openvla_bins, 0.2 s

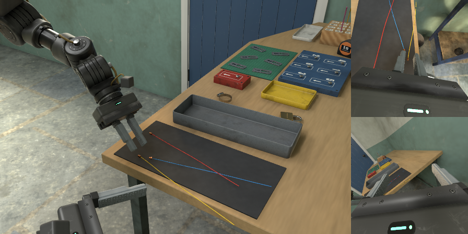R -33 153 492, 90 -17 41, 41 64 -65, 110. L -95 66 852, 52 85 -8, -72 39 -58, 22. Camera 556, -1 -84 -54

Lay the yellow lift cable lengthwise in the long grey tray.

128 128 128 128 128 128 255 129 132 129 128 128 128 50
